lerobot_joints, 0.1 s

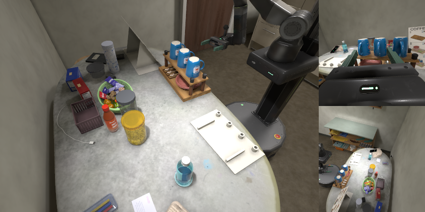R joints 67 72 122 -84 -100 -14, 391 -243 204, 96 25 14, 26 -97 0, 88. Torso joints 514. Base. Camera 1053 553 748, -25 -64 -73, -91 41 -5
{"j1.pos": 67.3, "j2.pos": 71.6, "j3.pos": 122.2, "j4.pos": -84.4, "j5.pos": -99.6, "j6.pos": -14.0, "grip.pos": 80, "t1.pos": 513.8, "forward.pos": 0.0, "left.pos": 0.0, "turn_left.pos": 0.0}

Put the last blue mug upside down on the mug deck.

{"done": true}
